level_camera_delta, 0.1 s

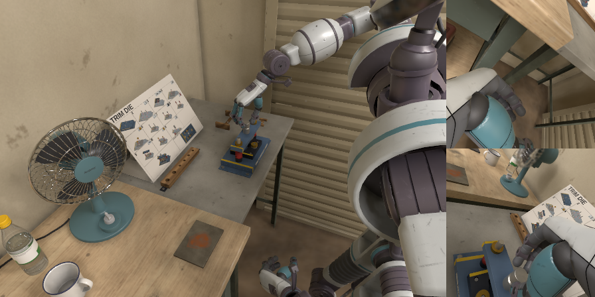R 71 664 1013, -4 100 0, -93 -4 -37, 25, tips 21 35 152, 34 81 154, 8 81 153. L 167 917 546, 47 39 79, 84 -49 -25, 40, tips 21 -27 153, 30 -88 155, 6 -88 154. Base. Camera 1695, -2 62 78, 100 4 0

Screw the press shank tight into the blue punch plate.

R500500501499473499500t500500501i500500500m500501501 L500500500t499500500 B500500500
